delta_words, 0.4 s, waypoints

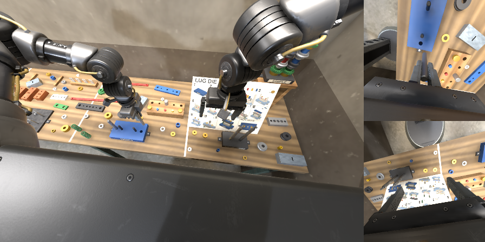R 134 402 246, 0 100 0, -99 0 12, 110. L -214 532 315, 4 100 0, 12 0 99, 15. Base. Camera 700, 0 88 48, 100 0 0

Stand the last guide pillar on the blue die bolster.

R up 1 L left 25 down 46 near 19 tipaway 0 close 15 B500500500
